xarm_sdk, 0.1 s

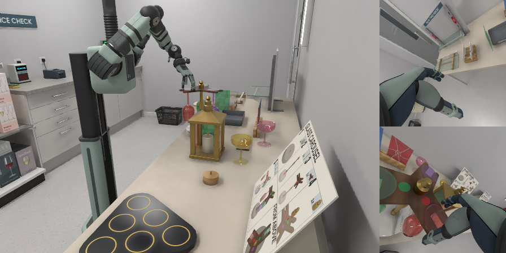R 426 -13 268, 0 0 -100, 63 -78 0, 78, tips 13 -6 104, 20 85 105, 6 85 105, -8 34 55. L 294 558 358, 1 0 -100, -88 -48 -1, 78, tips 12 6 104, 20 -85 105, 6 -85 105, -8 -34 55. Base. Camera 520 -1304 513, -6 94 -33, 100 6 -1
right.set_servo_cartesian([426.5, -12.7, 268.5, 179.9, 0.1, 38.7])
right.set_gripper_position(826)
right.move_thumb(12.9, -6.1, 104.3)
right.move_index(20.2, 84.7, 105.1)
right.move_middle(5.8, 84.9, 104.6)
right.move_ring(-8.3, 33.6, 55.1)
left.set_servo_cartesian([293.9, 558.5, 357.8, -179.7, 0.0, -61.3])
left.set_gripper_position(826)
left.move_thumb(12.5, 6.0, 104.4)
left.move_index(20.3, -84.8, 104.9)
left.move_middle(5.7, -84.9, 105.2)
left.move_ring(-8.1, -34.1, 55.0)
base.move(0.0, 0.0, 0.0)

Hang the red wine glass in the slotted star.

right.set_servo_cartesian([426.3, -12.6, 273.4, 179.9, 0.1, 38.8])
right.move_thumb(13.0, -7.0, 104.4)
right.move_index(20.1, 84.2, 105.0)
right.move_ring(-8.3, 33.6, 55.3)
left.set_servo_cartesian([294.0, 558.5, 357.7, -179.7, 0.0, -61.3])
left.set_gripper_position(828)
left.move_thumb(12.6, 5.9, 104.5)
left.move_index(20.2, -84.4, 104.9)
left.move_middle(5.6, -85.4, 105.1)
left.move_ring(-8.1, -34.2, 55.1)
